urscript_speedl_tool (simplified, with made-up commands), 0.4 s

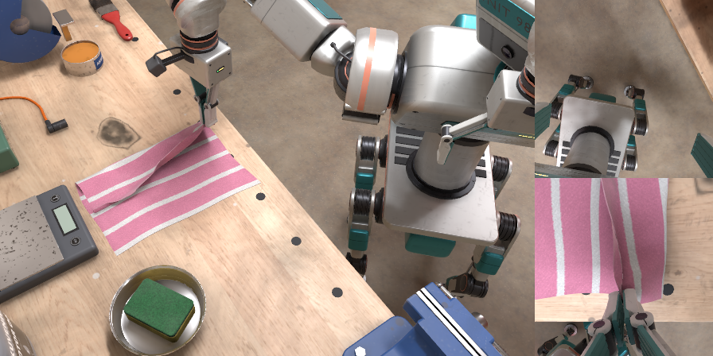R -111 686 698, -1 100 1, -72 -1 70, 2. L 367 602 502, 1 100 8, -98 0 20, 144. Camera 765, 1 78 62, 100 -1 0

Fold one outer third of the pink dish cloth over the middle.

right: speedl(in_tool([-0.003, -0.054, 0.106, -0.01, 0.00, 0.46]), a=5)
right: rq_move(216)
left: speedl(in_tool([0.000, 0.000, 0.000, 0.00, 0.00, 0.00]), a=5)
left: rq_move(0)
